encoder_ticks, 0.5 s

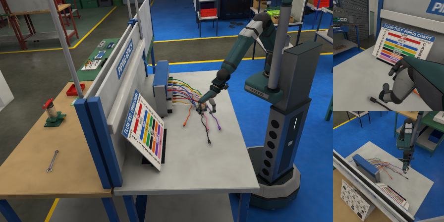R joints -92 29 106 0 43, 8 624 175, -42 23 -88, 52 85 -2, 16, tips 17 25 106, 17 69 108, 7 44 74. Torso joints 680. Base. Camera -842 1355 964, 72 -41 -55, -54 -84 -9
1005,2380,3258,2052,2536,16,17,25,106,17,69,108,7,44,74,680,0,0,2048

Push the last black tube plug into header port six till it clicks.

987,2535,3267,1874,2522,16,17,25,106,17,69,108,7,44,74,680,0,0,2048
